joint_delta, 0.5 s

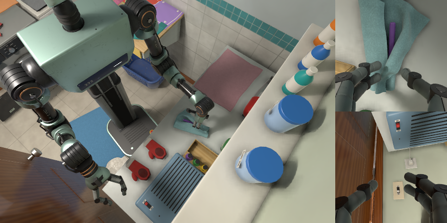R joints -4 12 137 7 -83 -81, 511 -260 1211, 76 0 -64, 0 100 0, 45, tips 0 -32 145, 12 31 146, -12 30 146. L joints 6 9 89 9 -94 -63, 453 293 936, 1 0 -100, -46 89 0, 33, tips 0 25 145, 12 -24 147, -12 -24 147. Torso joints 938. Base. Camera 617 -85 2033, -28 24 -93, 65 76 0

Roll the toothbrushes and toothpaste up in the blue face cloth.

R502499497500500499501t500500500i500500500m500501500 L341526623523534419501t500500500i500500500m500500500 B500500500
